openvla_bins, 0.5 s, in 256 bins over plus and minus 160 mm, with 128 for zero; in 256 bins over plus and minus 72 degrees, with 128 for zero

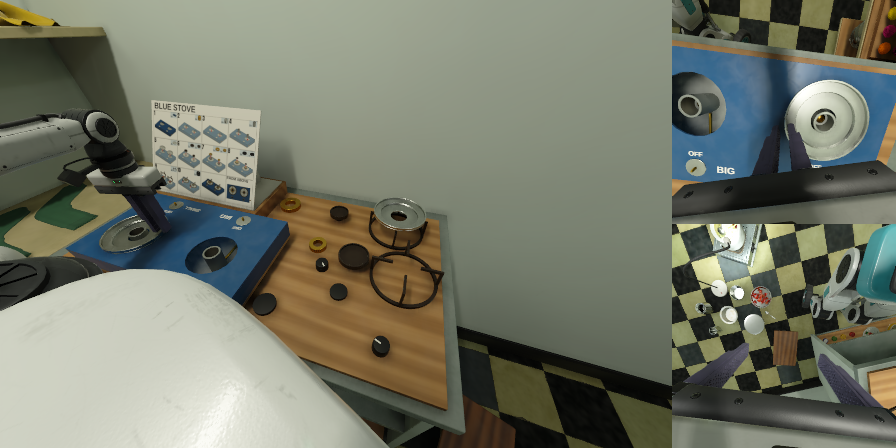R 388 372 41, 0 75 66, -76 -43 48, 128. L -472 7 603, 0 75 66, -100 -2 3, 15. Base. Head 40 41. Camera 518, 0 -75 -66

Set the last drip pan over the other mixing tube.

128 128 128 128 128 128 255 207 105 124 128 128 128 41 128 128 128 128 128
